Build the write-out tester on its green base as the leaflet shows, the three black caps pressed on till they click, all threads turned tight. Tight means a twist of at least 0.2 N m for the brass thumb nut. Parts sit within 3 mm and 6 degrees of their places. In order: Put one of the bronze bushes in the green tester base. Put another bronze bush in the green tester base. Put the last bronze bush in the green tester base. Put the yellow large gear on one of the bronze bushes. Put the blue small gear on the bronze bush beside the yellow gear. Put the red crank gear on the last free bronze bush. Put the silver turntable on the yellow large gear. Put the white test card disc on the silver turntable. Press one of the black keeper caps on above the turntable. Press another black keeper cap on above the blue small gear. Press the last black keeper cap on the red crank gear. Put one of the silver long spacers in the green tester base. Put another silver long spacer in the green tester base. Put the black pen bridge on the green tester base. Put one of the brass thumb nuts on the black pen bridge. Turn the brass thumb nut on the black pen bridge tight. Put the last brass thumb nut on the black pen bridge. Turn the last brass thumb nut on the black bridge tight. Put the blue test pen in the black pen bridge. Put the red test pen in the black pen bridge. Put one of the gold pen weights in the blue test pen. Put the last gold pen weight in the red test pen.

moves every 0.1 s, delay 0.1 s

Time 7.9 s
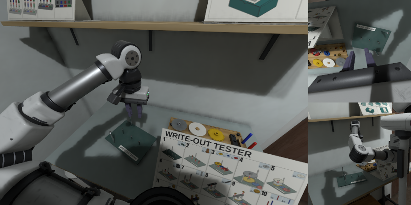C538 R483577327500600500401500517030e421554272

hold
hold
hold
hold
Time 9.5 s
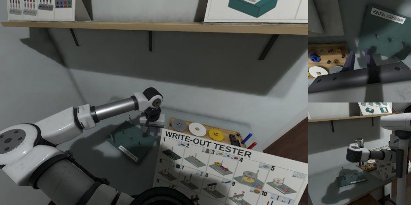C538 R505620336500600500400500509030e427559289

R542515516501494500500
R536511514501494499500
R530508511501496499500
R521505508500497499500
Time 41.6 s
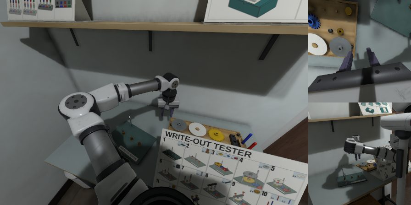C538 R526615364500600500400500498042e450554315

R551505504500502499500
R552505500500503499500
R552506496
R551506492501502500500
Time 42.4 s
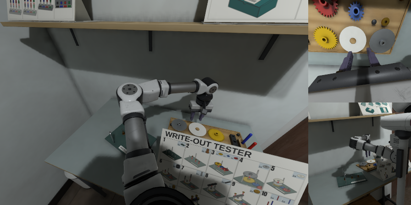C538 R570619359501600500400501504042e483557333

R547504482500503500500
R544504482500502500500
R537504483
R530503486500501499500
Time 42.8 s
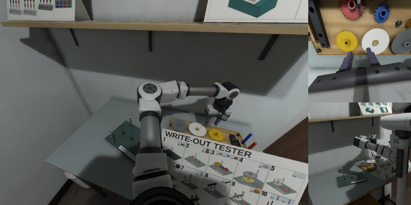C538 R589621351501600500400501507042e500558335

R523502489
R516502492500501500500
R509501496
hold
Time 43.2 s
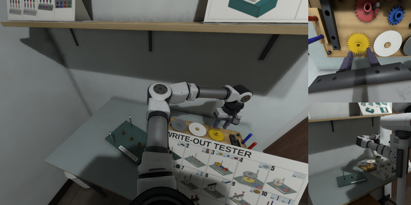C538 R597622347501600500400501508042e507559336

R500500500
hold
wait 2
Re500488497
Re503474493
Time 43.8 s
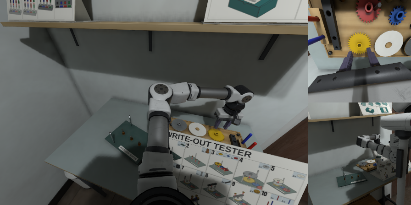C538 R597622347501600500400501508042e507557335

R500499500e505468490
Re507465487
Re508467486
Re509469485
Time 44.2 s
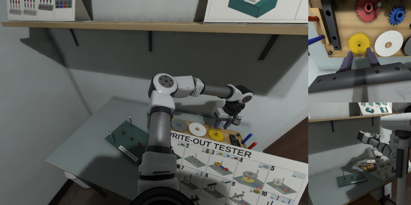C538 R597622347501600500400501508042e510542330

R500499500e510472485
R500499501e510476486
Re505486492
hold
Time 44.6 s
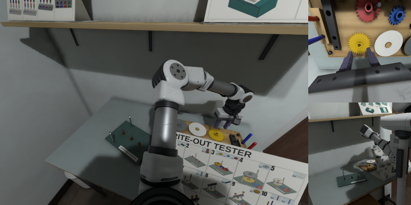C538 R597622347501600500400501508042e514533325

hold
R500508499e498508505
R500517499e496518510
R501523499e496524513
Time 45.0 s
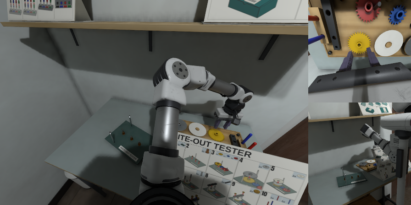C538 R597624347501600500400501508042e513537327

R501525499e497526513
R501523499e497525511
R500519499e496523509
R500514500e496518507
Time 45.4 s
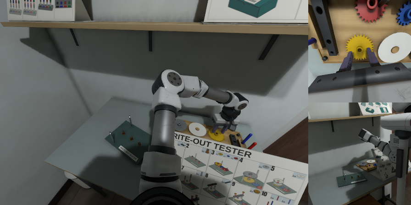C538 R597634347501600500400501508042e512547332

R501509500e497513505
R500505500
hold
hold
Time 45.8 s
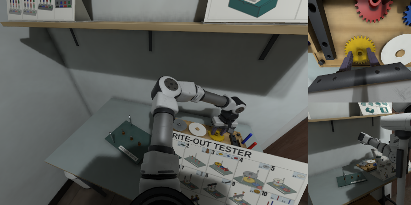C538 R597638347501600500400501508042e512551333

hold
hold
R500500500500500500460
R500500500500500500460
R500500500500500500460
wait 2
R500500500500500500471
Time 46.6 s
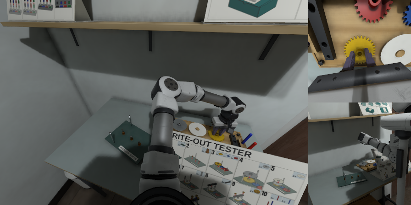C538 R597638347501600500400501508021e512551333

hold
hold
R500494500
R500484500e496496499
R499471500e491498500
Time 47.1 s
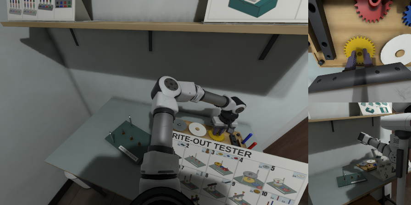C538 R597636347501600500400501508021e511550333

R497458499e487498500
R491451499e483498500
R484450500e478499500
R475456501e472502500
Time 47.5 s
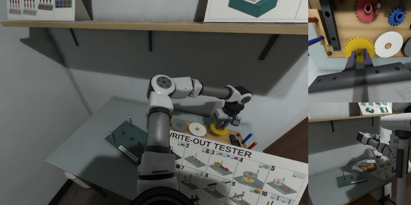C538 R594617347501600500400501508021e503549333

R464464501499499500500e465503499
R455475501499498500500e457499495
R449487501
R447495500500499501500
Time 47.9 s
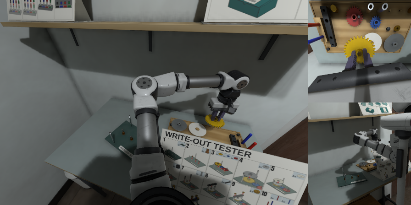C538 R578603347502600500400502507021e485549331

R446499501500498501500
R446501501
R446501501499499500500
R446500501499498500500
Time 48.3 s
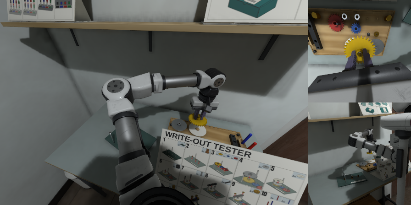C538 R554603348501600501400501505021e464550323

R446500501
R446500501500499501500
R446500501500499501500
R446500501500498501500
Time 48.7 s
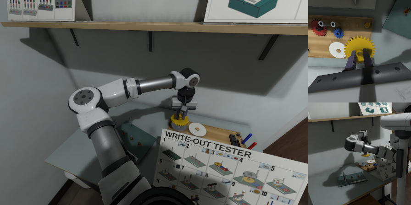C538 R531603348501600501400501503021e445553310

R446500501e466499463
R446500500500499500500e470499462
R446500500e473503463
R446500501500498500500
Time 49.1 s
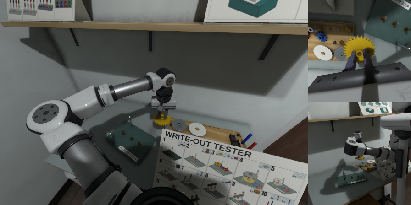C538 R507603349501600501400501501021e431554294

R446500501
R446500501
R446500501499499501500
R447502501500498501500
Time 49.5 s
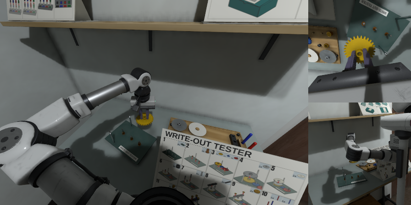C538 R483603349502600501400502499021e423558280

R447506501500498501500
R451513501
R458523501500499500500
R470528501
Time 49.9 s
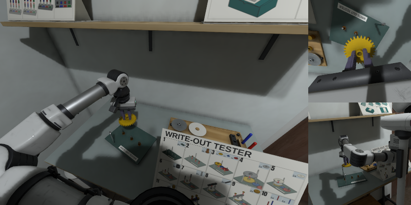C538 R461607350501600501400501497021e418564269

R482529500
R492525500
R498518500
R499510500
